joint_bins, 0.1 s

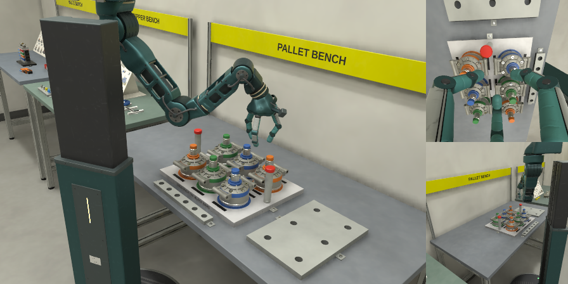R joints 88 34 101 16 -98 162, 126 -491 243, 0 1 -100, -46 89 1, 52, tips 0 -34 153, 30 17 153, -30 17 152. Torso joints 811. Base. Camera -1043 -757 764, 85 32 -41, 36 -93 2

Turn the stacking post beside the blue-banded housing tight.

done
